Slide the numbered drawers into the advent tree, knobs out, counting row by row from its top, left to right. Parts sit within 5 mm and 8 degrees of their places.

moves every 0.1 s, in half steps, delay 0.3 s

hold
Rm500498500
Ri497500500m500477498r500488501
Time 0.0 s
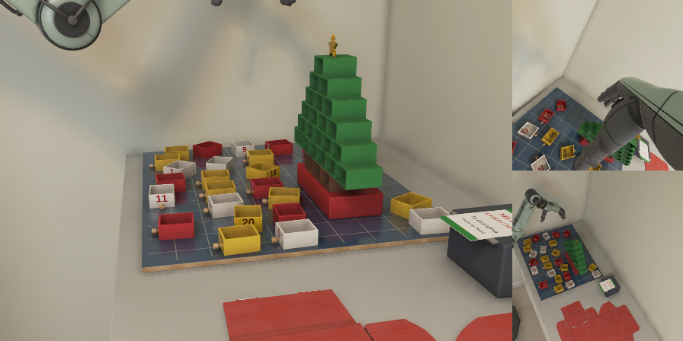C518 R495495522500600500597500523115t519487648i527625649m505626650r484626645e416503486

Ri495500500m501448482r500451492
Ri493500499m502435455r502429465
Rm502452449r503438437
Rm502478463r503470443
hold
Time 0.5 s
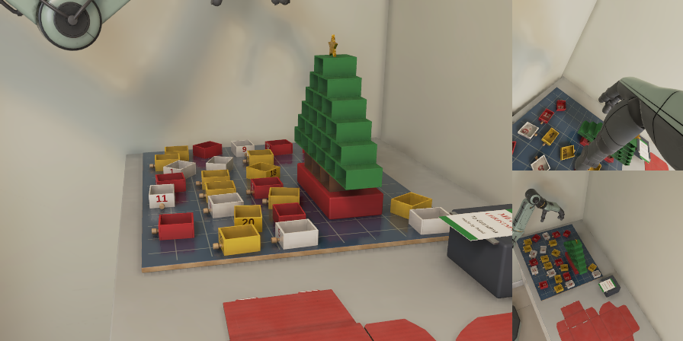C518 R495495522500600500597500523107t519487648i525625649m505601647r484609646e416503486

Rm501498492r500500491
Ri499500500m500500494r500500498
R506508493497494503500t500503501i500497500
R515520483494484507500t500507501i500494500
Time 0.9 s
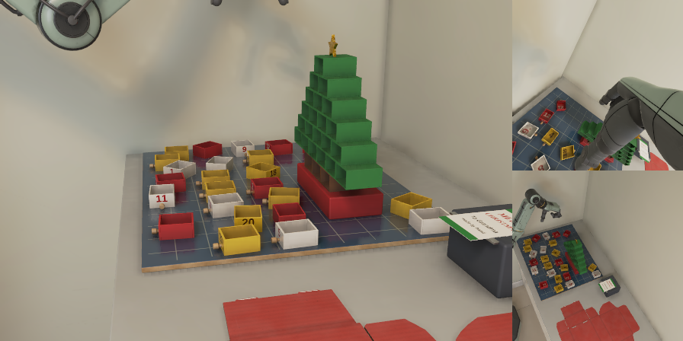C518 R495495522500600500597500523080t520487647i520621650m508553595r486548581e416503486

R526532474488470513500t500510501i500491500
R534542467480456519500t500511501i500491500
R538546466473450519500t500511500i500490500
R535546469472446517500t500511500i500489500
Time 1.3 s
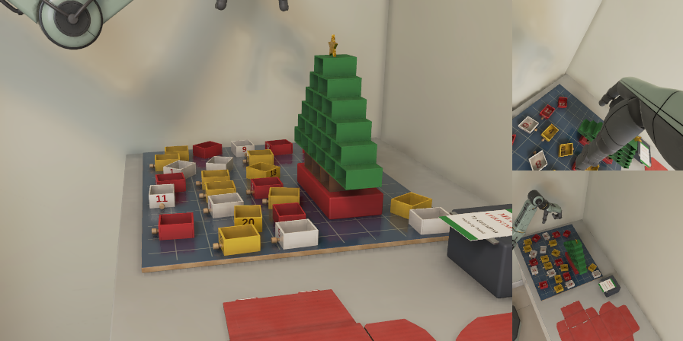C518 R497498519496600496595505532073t520492649i520615650m508553590r486548580e418503485

R529544471471444514500t500510500i500489500
R527544470470444510500t500510500i500489500
R527542470471448507500t500510500i500489500
R527542470474452504500t500509500i500495500
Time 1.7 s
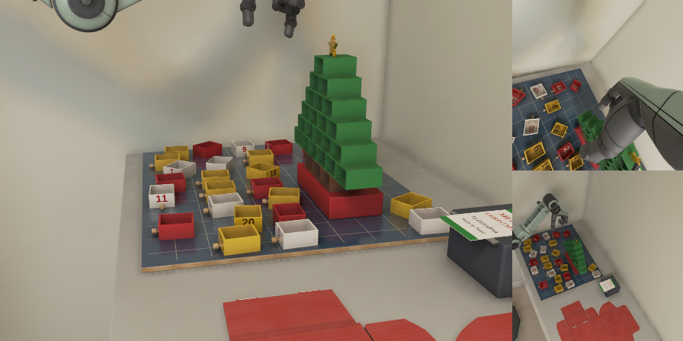C518 R505509511488595472573527562053t520506649i520602650m508553590r486548580e426496482

R524538473479462502500t500509500i500496500
R518526480486474501500t500500499i500497500
R510514487493484498500t500503499i500491499m500500497r500500497
Rt499500500i500499500m500499500r501500500
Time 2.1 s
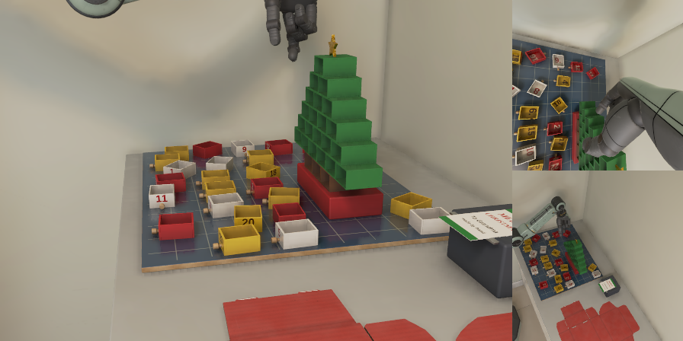C518 R511517504497587451546544577037t520516649i520592650m508553590r486548580e430490482

Rt500500501m500500501r500500501
Rt500503500m500500502r500500501
hold
R487508501502494499500
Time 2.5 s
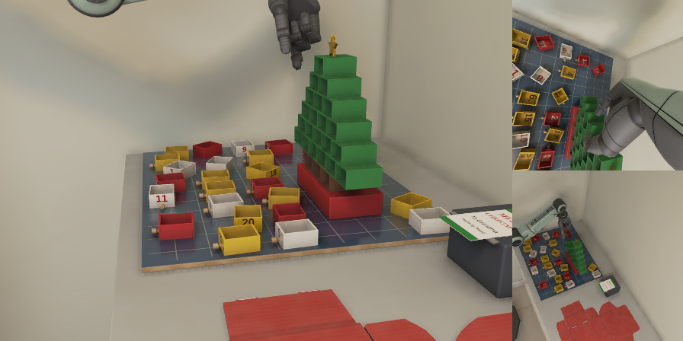C518 R514521501504584445536550579031t519519648i520586650m508552588r487548578e430490482

R469522504503484497500
R450534505505472491500
R435540504508462488500
R429546505512454487500
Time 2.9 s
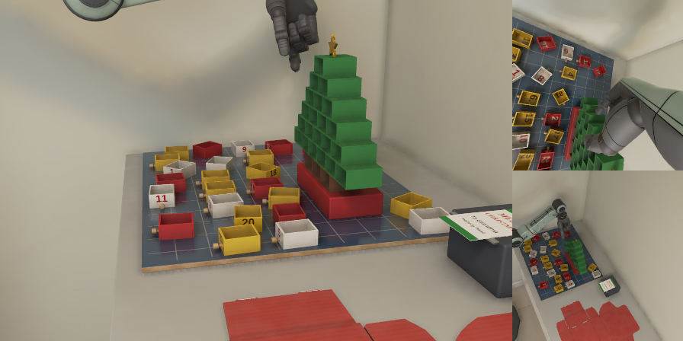C518 R512522501506584446534549581030t520522648i520590650m508552590r487548579e429491482

R428550503514448486500
R427552501516444487500
R429552500519442488500
R431552499522440489500
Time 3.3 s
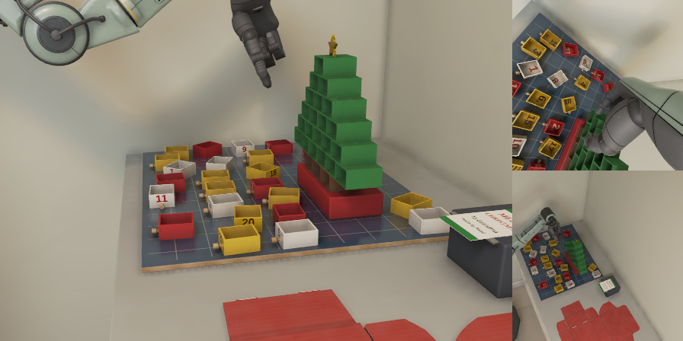C518 R499531503530586459511540591030t520522648i520590650m508552590r487548579e415508477

R433550499522440491500
R435552498524440495500
R437554499525442497500
R435556500525442499500
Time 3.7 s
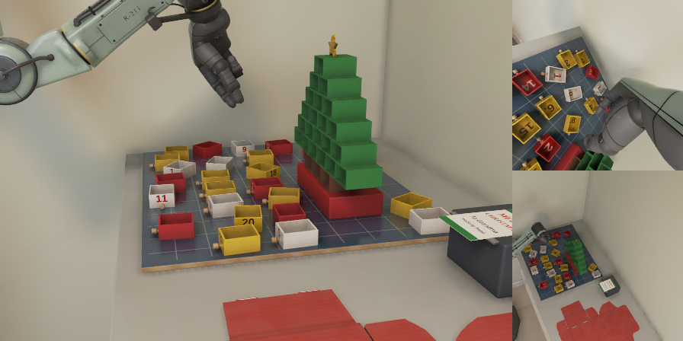C518 R484542504551586491472527592030t520522648i520590650m508552590r487548579e396522467

R431558499527440502500
R429564500526442505500
R434566502522450506500
R445560502517460506500
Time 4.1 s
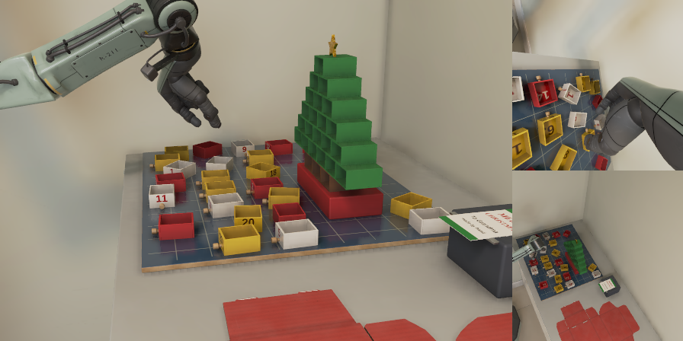C518 R469554506549582530434513574030t520522648i520590650m508552590r487548579e384528460

R468542502510478504500
R489524500
R498508501498498501500
R500502500
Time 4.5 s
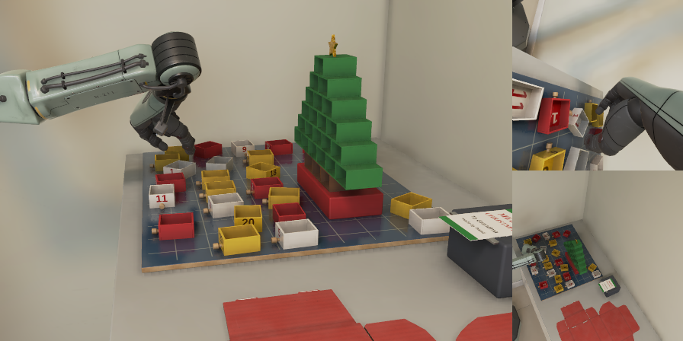C518 R455566507533577555413501550030t520522648i520590650m508552590r487548579e381529458

hold
hold
R502514499
R500528500
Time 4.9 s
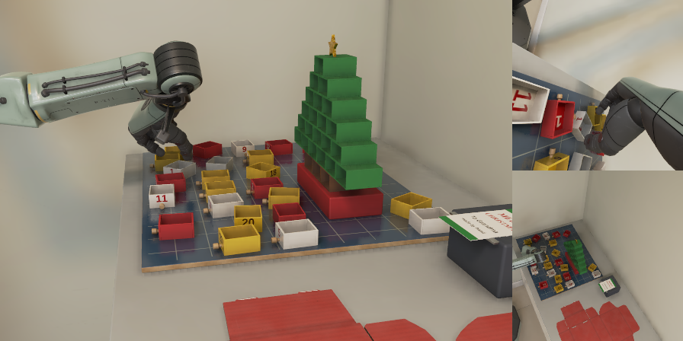C518 R454569508530577557412500547030t520522648i520590650m508552590r487548579e381529458

R500532500
R500528500
R499520498
R499512498
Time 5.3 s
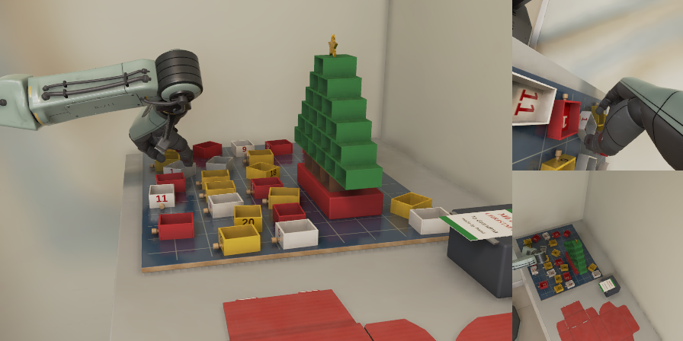C518 R454573508530577557412500547030t520522648i520590650m508552590r487548579e381529458

R500506500
hold
hold
hold
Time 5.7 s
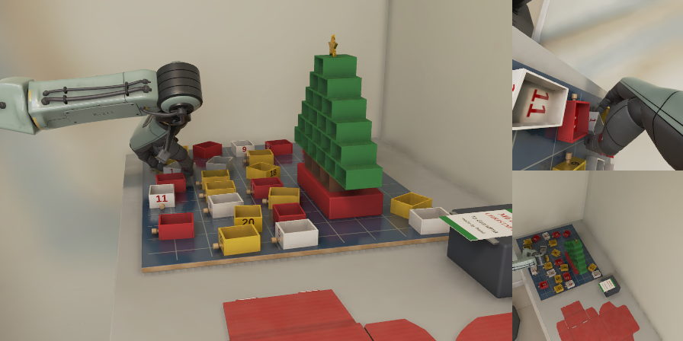C518 R454577507530577557412500547030t520522648i520590650m508552590r487548579e380529458

R500502500t500503501i500496500
Rt500504501i500495500
Rt500505500i500495500
R500500500t500506500i500494500
Rt500503499i500497499
Rt500506499i500493499m500500498r500500499
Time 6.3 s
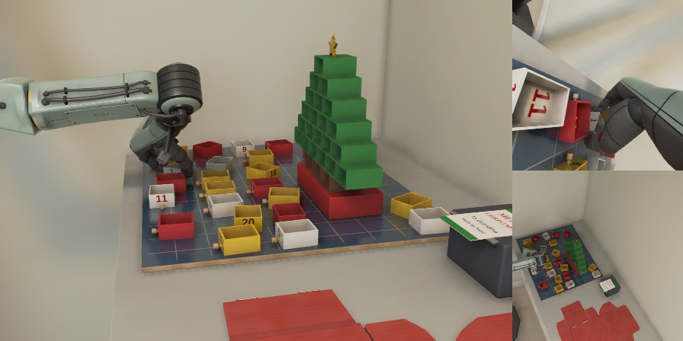C518 R454578507530577557412500547026t520524649i520587650m508552590r487548579e380529458

Rt500510498i501490498m500499496r500500496
R500494500i501489498
R500474500500502500500t501512498i502489498m500500496r500500496
R503450497500504500500m500500496r500500497
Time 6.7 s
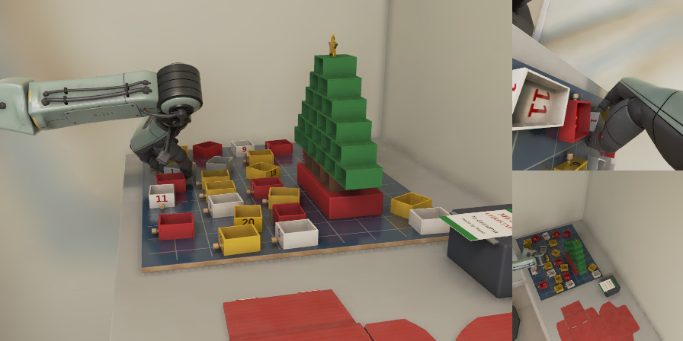C518 R454578507530577557412500547024t520526649i520586650m508552590r487548579e380529458

R520436486502512499500i501489498m500500496r500500497
R540428471506524498500m500500496r500501497
R558424457507536495500
R570424449508542493500m500500496r500501497
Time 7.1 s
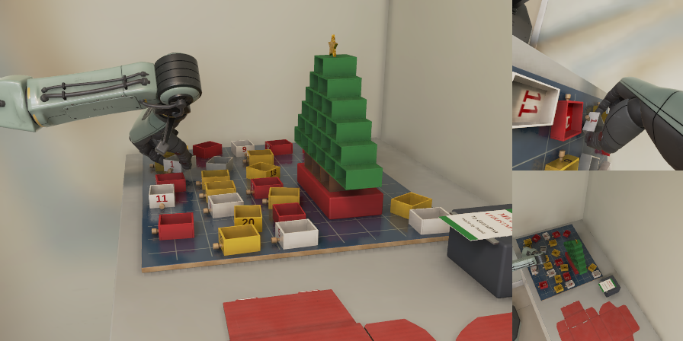C518 R454572507531577556412500548022t519527649i520584650m508552584r487548574e380529458

R574424447508548493500
R574426447507552491500m500501497r500501497
R576426448506554489500
R576428448506554487500
